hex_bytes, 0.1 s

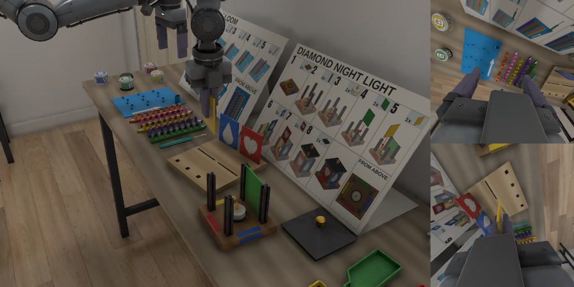R -15 426 816, 0 100 0, -94 1 -34, 6. L -130 390 1150, 0 100 0, 63 0 -77, 94. Base. Camera 592, 0 54 84, 100 0 0

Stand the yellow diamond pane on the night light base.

8FB7E47B68067F3A32FF0800800800800800800000800800800
